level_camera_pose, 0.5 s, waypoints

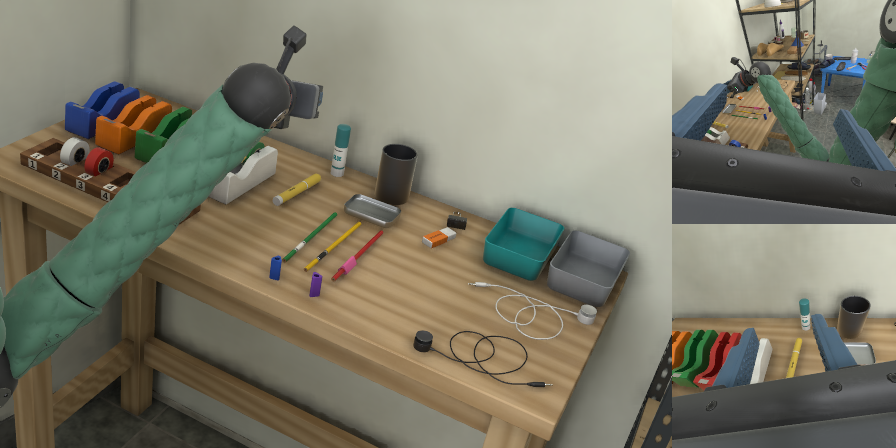R 14 549 1257, 25 34 91, 97 -5 -25, 55. L -530 303 1034, 98 14 -15, -19 33 -92, 110. Camera 777, 7 52 85, 99 -13 0
R504637564525534591597495475055 L367576509598514485481533408110

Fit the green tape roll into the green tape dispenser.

R492655587532574558587500451041 L368576509598514485481533408110
